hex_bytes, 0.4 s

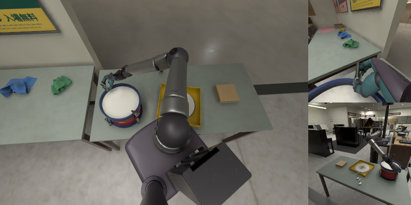R -341 826 527, -41 79 -46, -74 0 67, 30, tips 15 24 124, 24 69 125, 6 69 125, -10 43 56, -22 42 51. Base. Head -33 63. Camera 1020, 0 90 45, 100 0 0

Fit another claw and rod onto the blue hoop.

7F97FB807800800800B057F571883480F88681D7FC87581D800800800800800800800800800800800
